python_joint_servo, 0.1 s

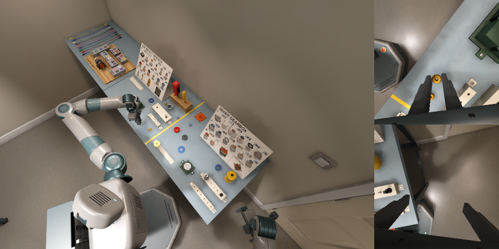R joints 102 43 -89 101 -80 97 -121, 602 -239 163, 0 0 -100, 0 -100 0, 128. L joints 77 122 -81 128 -86 84 -16, 217 614 65, 0 0 -100, 39 92 0, 24. Torso joints 640. Base. Camera 342 -123 1173, 16 46 -87, 94 -34 -1
right.servo_j([1.781, 0.753, -1.560, 1.765, -1.393, 1.687, -2.117])
right.gripper.move(0.128)
left.servo_j([1.338, 2.129, -1.407, 2.239, -1.498, 1.463, -0.284])
left.gripper.move(0.024)
torso.move(0.640)
base.move(0.000, 0.000, 0.000)

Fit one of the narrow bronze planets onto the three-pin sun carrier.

left.servo_j([1.350, 2.128, -1.305, 2.080, -1.432, 1.578, -0.490])
left.gripper.move(0.018)
base.move(0.000, 0.000, -0.001)
